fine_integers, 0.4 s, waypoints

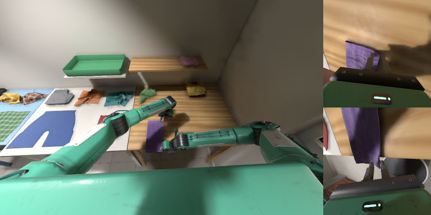R 365 -27 34, 10 50 -86, 5 -87 -50, 20. L 594 -36 34, -8 24 -97, 1 -97 -24, 21. Base. Head -3 52. Camera 131 -6 793, 62 -3 -79, -5 -100 0
36481,-2659,3431,-26138,-258,-1482,1994,59441,-3582,3430,-28943,-284,1200,2060,0,0,0,-505,9000

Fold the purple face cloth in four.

36528,-3348,3310,-26140,-251,-1495,1994,59424,-4146,3348,-28928,-283,1177,2060,-17,4,0,-507,9000
